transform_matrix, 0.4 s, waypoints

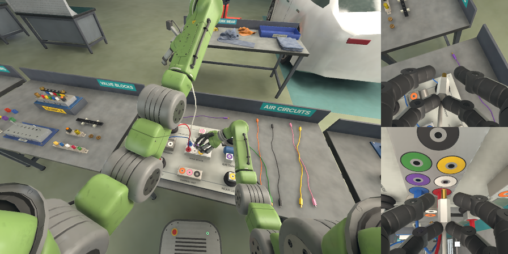R 531 -32 115, 1 73 -69, -100 1 0, 19, tips 18 -18 147, 18 18 147, -18 8 146, -18 -10 146. L 697 105 512, 31 52 -80, 85 -52 -1, 19, tips 18 17 147, 18 -18 147, -18 -12 147, -18 5 144. Base. Camera 111 1 812, 63 2 -78, 3 -100 0
right matrix: -0.004 -1.000 0.007 0.531 -0.689 0.008 0.725 -0.032 -0.725 -0.001 -0.689 0.115; gripper: 0.019; thumb: 0.018 -0.018 0.147; index: 0.018 0.018 0.147; middle: -0.018 0.008 0.146; ring: -0.018 -0.010 0.146
left matrix: 0.422 0.851 0.312 0.697 0.677 -0.525 0.516 0.105 0.603 -0.006 -0.798 0.512; gripper: 0.019; thumb: 0.018 0.017 0.147; index: 0.018 -0.018 0.147; middle: -0.018 -0.012 0.147; ring: -0.018 0.005 0.144
base: 0.000 0.000 0.000

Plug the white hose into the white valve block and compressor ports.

right matrix: -0.002 -1.000 0.014 0.529 -0.554 0.013 0.833 -0.027 -0.833 -0.006 -0.554 0.103; gripper: 0.020; thumb: 0.018 -0.018 0.146; middle: -0.018 -0.002 0.142; ring: -0.018 0.001 0.142
left matrix: 0.430 0.851 0.302 0.695 0.693 -0.526 0.494 0.106 0.578 -0.003 -0.816 0.490; thumb: 0.018 0.018 0.147; middle: -0.018 0.002 0.141; ring: -0.018 -0.010 0.135
